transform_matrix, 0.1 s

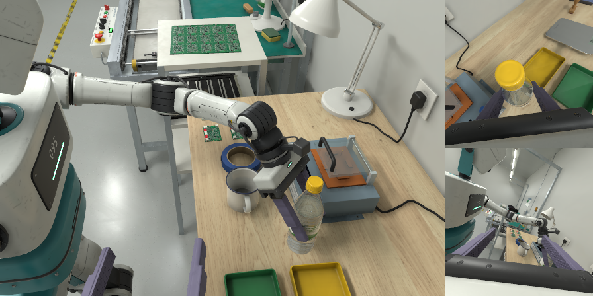R 330 -239 1186, 19 98 -7, 96 -16 24, 128. L 640 -81 991, 43 -40 -81, -69 -73 0, 70. Camera 392 -528 1648, 9 73 -68, 99 -12 0
right matrix: -0.226 0.956 0.187 0.330 0.112 -0.165 0.980 -0.239 0.968 0.242 -0.070 1.186; gripper: 0.128
left matrix: 0.588 -0.687 0.426 0.640 -0.557 -0.727 -0.402 -0.081 0.586 -0.001 -0.810 0.991; gripper: 0.070

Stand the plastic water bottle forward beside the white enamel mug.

right matrix: -0.226 0.956 0.187 0.330 0.112 -0.165 0.980 -0.239 0.968 0.242 -0.069 1.186
left matrix: 0.588 -0.686 0.429 0.640 -0.555 -0.728 -0.403 -0.081 0.588 -0.001 -0.809 0.991; gripper: 0.047
